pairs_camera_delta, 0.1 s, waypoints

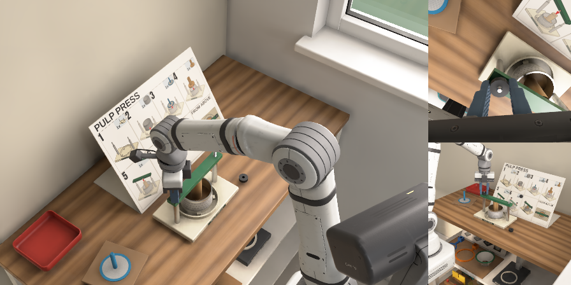R -101 131 1378, 0 67 74, -3 -74 67, 26. Base. Camera 2061, 1 -67 -74

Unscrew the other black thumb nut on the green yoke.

position x=+0 y=-4 z=-2 rotation rx=-0.2 ry=-37.4 rz=-41.4 grip=-9 | base forward=+0 left=+0 turn_left=+0.1
